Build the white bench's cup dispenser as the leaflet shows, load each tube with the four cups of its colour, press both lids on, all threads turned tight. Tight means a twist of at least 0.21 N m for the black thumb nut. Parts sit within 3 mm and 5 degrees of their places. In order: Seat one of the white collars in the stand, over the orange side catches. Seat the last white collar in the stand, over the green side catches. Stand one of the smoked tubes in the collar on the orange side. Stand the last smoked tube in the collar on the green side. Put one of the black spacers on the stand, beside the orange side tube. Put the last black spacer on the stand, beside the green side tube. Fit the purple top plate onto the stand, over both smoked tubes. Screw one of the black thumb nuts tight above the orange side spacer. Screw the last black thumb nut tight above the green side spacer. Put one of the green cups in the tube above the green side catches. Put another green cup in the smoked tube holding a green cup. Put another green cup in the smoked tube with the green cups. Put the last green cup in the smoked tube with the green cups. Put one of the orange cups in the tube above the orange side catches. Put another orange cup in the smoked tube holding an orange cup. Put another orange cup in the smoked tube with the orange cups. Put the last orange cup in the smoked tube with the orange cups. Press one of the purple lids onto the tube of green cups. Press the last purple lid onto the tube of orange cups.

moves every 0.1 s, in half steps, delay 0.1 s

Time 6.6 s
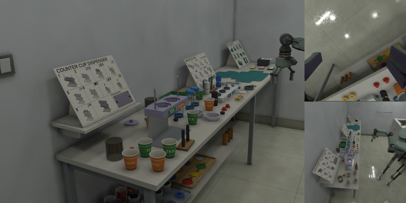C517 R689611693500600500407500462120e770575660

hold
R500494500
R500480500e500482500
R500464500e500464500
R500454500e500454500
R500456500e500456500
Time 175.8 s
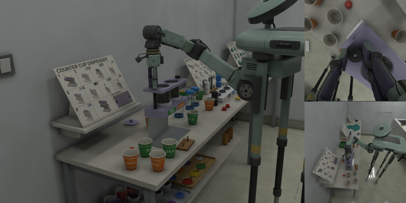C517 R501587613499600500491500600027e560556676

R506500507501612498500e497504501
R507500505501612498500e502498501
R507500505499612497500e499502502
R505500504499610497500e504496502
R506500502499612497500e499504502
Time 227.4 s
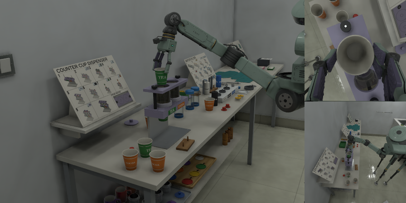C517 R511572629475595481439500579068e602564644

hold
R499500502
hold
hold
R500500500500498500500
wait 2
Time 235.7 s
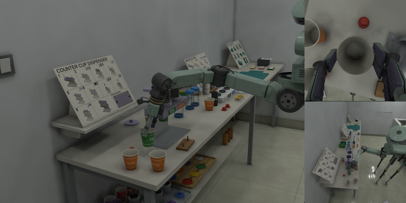C517 R492632585470595507522500598068e583585633

R521390496500464500500
R521388496501462498500
R521388496501462498500
R522388498500462500500
R522392505500464500500
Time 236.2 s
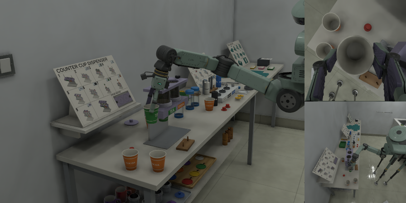C517 R498603584469595497489499599068e588573635

R523390512500464500500
R526396521500466500500
R528400537500468500500
R528416559501476498500
R527434576501482498500
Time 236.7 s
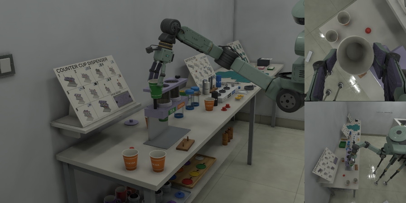C517 R505575591471595487458500591068e592562633

R525456592
R523474607
R519492612500500500500
R516508608
R506536589e519530538
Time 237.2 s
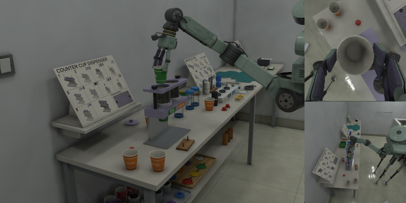C517 R511567617472595485453500588068e600559639

R500562567
R496576535
R499574513
R500558500
R500544500
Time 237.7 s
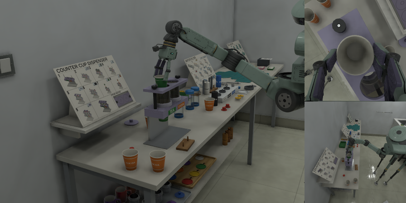C517 R511583628472595486453500588068e604569649

R500522500
hold
hold
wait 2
R500500500500500500516
hold
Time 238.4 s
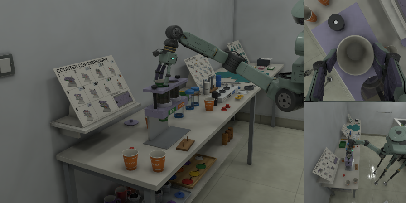C517 R511587628472595486453500588068e606572652

hold
hold
hold
hold
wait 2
R500500500502500494460
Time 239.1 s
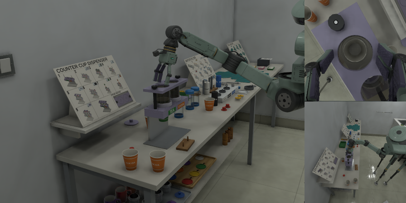C517 R511587628472595486453500588084e606572652

R498500499507500488460
R498500499510500480460
R498500499513500475460
R500500500513500473460
R498500499514500476460
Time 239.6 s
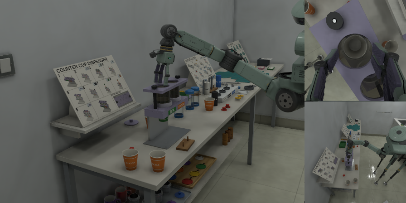C517 R511587629485599492453500588061e599568645

R500500500512500481460
R500500500507508488460
R500500500502544494466
R500500500501584498500
R500500500501608498500
